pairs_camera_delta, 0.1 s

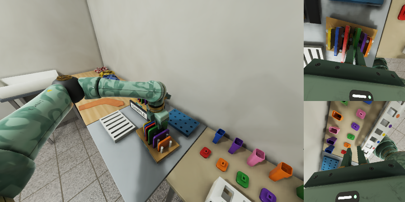R 411 131 248, 1 82 57, -16 56 -81, 18. L 34 125 514, 11 78 62, 56 46 -69, 8. Base. Head 21 35. Camera 534, 0 -82 -57

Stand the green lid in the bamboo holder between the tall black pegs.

R: position x=+0 y=+0 z=+0 | L: position x=+0 y=+9 z=+6 rotation rx=+0.0 ry=+0.0 rz=+0.0 grip=-8 | base forward=+0 left=+0 turn_left=+0.0
